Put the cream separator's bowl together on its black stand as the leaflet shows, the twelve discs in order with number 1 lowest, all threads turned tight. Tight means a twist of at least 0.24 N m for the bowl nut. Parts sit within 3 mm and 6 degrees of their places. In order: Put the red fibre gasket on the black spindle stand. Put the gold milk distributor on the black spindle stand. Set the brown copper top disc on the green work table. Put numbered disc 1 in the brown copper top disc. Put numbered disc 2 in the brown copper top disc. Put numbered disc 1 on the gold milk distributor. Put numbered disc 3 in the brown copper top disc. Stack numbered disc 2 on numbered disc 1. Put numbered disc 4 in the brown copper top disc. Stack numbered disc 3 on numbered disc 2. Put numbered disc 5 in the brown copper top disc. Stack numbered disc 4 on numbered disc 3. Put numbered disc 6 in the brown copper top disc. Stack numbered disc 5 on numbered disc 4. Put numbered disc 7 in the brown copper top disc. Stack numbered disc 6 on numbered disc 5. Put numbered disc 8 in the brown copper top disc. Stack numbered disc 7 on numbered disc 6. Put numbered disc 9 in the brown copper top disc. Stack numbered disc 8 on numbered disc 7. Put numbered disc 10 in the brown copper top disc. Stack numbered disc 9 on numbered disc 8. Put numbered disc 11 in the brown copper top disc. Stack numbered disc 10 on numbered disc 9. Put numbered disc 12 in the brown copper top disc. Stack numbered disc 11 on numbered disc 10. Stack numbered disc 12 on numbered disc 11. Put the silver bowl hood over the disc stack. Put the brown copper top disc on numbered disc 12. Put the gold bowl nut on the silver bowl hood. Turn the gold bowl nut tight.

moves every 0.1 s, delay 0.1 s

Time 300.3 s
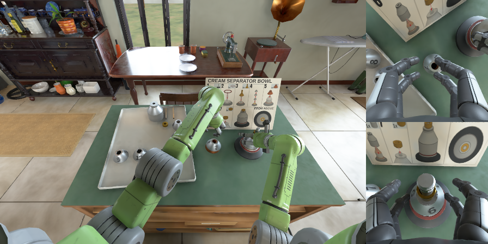C545 R590651371497571571600500504110t519436647i518562647m482547650r482454650e558627260 L533642378518595527586498449030t518523646i518477647m482478646r482523647e483593296

Rm500505500r500495500 L467508521503481495500
R499498500i500501500m500508499r500492499 L466508522504481495500
R499490499t500501500m500512498r500487498 L467507521504481496500
R499479498m500511497r500488497 L468506520504482496500
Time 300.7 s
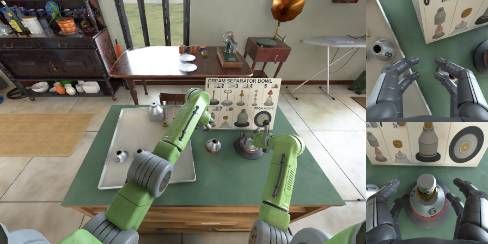C545 R590650370497571571600500504110t519437647i518563647m482555649r482446649e558627259 L522644387517592535595494471030t518523646i518477647m482478646r482523647e477597296

R499464498m500508498 L468507520504482496500
R499453499r500495498 L467508521504481495500
R494448500m500502499 L467507522504481495500
R487449500 L467507522504481495500
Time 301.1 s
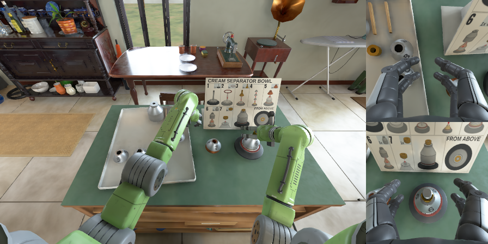C545 R589633371497570571600500504110t519437647i518563647m482562647r482437647e559621263 L509648396512589543599488497030t518523646i518477647m482478646r482523647e472599298

R473459500 L468507521504481496500
R459470500 L468506520504481496500
R449483500 L471506518504482496500
R446490500 L475507516503483496500
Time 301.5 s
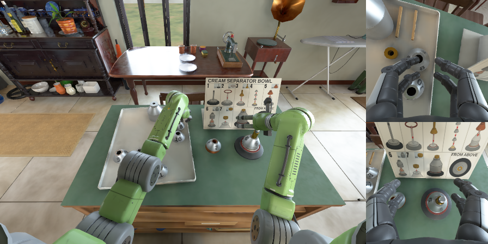C545 R572620371497571571600500504110t519437647i518563647m482563647r482437646e556617264 L495651406504586550595481525030t518523646i518477647m482478646r482523647e469600301

R445494500 L482510511502489497500
R445496500500500500500 L488514507
R446501500 L494510503501499500500
R449509500
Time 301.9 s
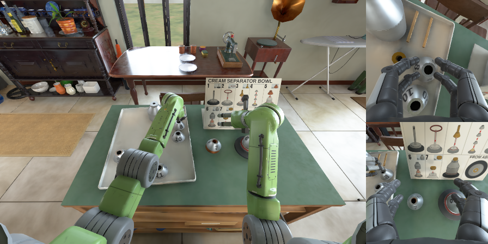C545 R553619371498571571600500503110t519437647i518563647m482563647r482437646e550617262 L491656409502586551592479532030t518523646i518477647m482478646r482523647e468601303

R463526500
R478542499 L500499498
R491552499
R497553499
